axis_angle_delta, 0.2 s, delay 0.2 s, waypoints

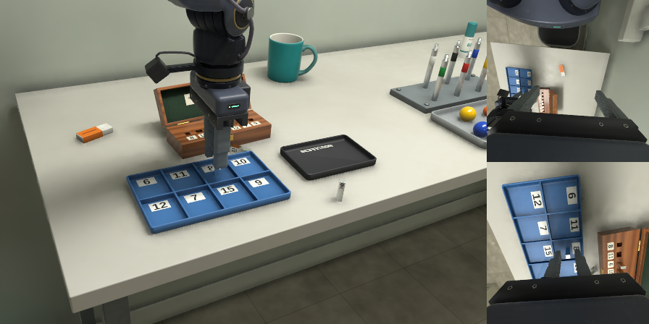R 522 -107 41, 0 0 -100, 5 100 0, 26. L 357 124 305, 0 0 -100, 0 100 0, 110. Camera 253 -670 416, 42 74 -53, 89 -46 5

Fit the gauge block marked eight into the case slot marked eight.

right gripper: 0.0
left position: 0.0 0.0 0.0
